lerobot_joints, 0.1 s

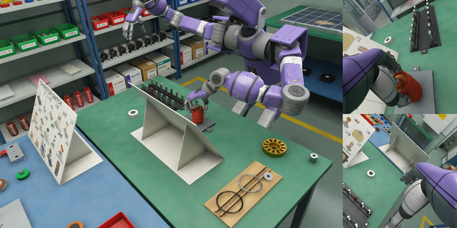R joints 138 83 -62 88 96 -97 -6, 445 -466 337, 0 0 -100, 97 25 0, 96, tips 15 -12 123, 21 106 124, 4 106 125, -13 107 122. L joints 107 41 -77 119 71 -62 18, 462 5 82, -1 -1 -100, -50 87 0, 51, tips 15 -13 124, 23 -79 125, 7 -79 125, -11 -43 56. Torso joints 338. Base. Camera 1175 740 794, -49 -65 -58, -76 64 -7
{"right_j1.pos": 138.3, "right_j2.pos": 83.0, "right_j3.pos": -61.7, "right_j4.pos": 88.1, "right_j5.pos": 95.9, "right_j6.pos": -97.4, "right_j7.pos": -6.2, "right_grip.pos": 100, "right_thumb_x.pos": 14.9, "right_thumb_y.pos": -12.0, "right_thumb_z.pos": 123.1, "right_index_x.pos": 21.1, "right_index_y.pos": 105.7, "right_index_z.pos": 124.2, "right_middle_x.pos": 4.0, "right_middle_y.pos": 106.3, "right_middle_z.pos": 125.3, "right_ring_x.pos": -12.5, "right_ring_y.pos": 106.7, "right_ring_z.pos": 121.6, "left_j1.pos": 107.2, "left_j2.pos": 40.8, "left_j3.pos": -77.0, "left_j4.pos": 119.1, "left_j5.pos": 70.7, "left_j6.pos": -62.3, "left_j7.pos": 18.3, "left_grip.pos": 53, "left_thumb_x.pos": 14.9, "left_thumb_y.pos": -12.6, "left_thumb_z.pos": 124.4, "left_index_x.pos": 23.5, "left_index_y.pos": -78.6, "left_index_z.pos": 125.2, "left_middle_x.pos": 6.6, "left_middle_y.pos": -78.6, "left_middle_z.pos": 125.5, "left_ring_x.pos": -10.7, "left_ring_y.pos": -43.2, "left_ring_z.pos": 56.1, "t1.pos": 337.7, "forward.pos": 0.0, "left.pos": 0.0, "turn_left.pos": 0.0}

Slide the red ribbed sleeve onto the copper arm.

{"right_j1.pos": 138.3, "right_j2.pos": 83.0, "right_j3.pos": -61.7, "right_j4.pos": 88.1, "right_j5.pos": 95.9, "right_j6.pos": -97.4, "right_j7.pos": -6.2, "right_grip.pos": 100, "right_thumb_x.pos": 14.9, "right_thumb_y.pos": -12.0, "right_thumb_z.pos": 123.1, "right_index_x.pos": 21.1, "right_index_y.pos": 105.6, "right_index_z.pos": 124.3, "right_middle_x.pos": 3.9, "right_middle_y.pos": 106.3, "right_middle_z.pos": 125.3, "right_ring_x.pos": -12.6, "right_ring_y.pos": 106.7, "right_ring_z.pos": 121.6, "left_j1.pos": 107.0, "left_j2.pos": 40.8, "left_j3.pos": -77.1, "left_j4.pos": 119.0, "left_j5.pos": 70.4, "left_j6.pos": -62.2, "left_j7.pos": 18.3, "left_grip.pos": 44, "left_thumb_x.pos": 14.9, "left_thumb_y.pos": -11.6, "left_thumb_z.pos": 124.4, "left_index_x.pos": 23.5, "left_index_y.pos": -77.6, "left_index_z.pos": 125.2, "left_middle_x.pos": 6.6, "left_middle_y.pos": -77.6, "left_middle_z.pos": 125.4, "left_ring_x.pos": -10.6, "left_ring_y.pos": -43.2, "left_ring_z.pos": 56.1, "t1.pos": 337.7, "forward.pos": 0.0, "left.pos": 0.0, "turn_left.pos": 0.0}
